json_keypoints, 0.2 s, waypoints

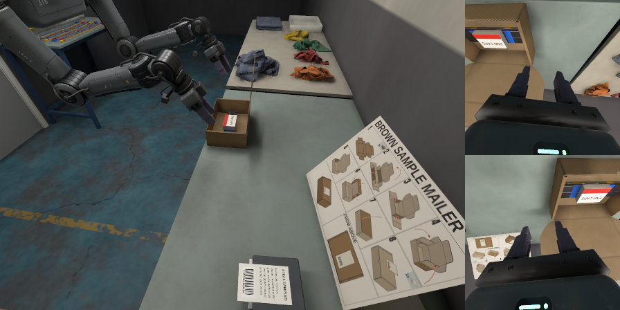R 625 -190 970, 53 12 -84, -21 98 0, 50. L 625 192 970, 53 -12 -84, 21 98 0, 50. Base. Camera 777 -822 1394, -8 72 -69, 99 12 0
{"right": {"points": [560.9, -204.2, 1070.9, 632.1, -224.5, 970.2, 617.4, -156.2, 970.3]}, "left": {"points": [561.4, 206.3, 1071.1, 632.1, 226.6, 970.1, 617.3, 158.4, 970.1]}, "base": [0.0, 0.0, 0.000]}

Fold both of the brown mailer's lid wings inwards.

{"right": {"points": [586.5, -208.8, 1072.8, 658.4, -223.8, 971.7, 638.7, -156.8, 971.9]}, "left": {"points": [586.3, 210.8, 1072.7, 658.0, 225.8, 971.4, 638.5, 158.8, 971.7]}, "base": [-0.1, -0.1, 0.000]}
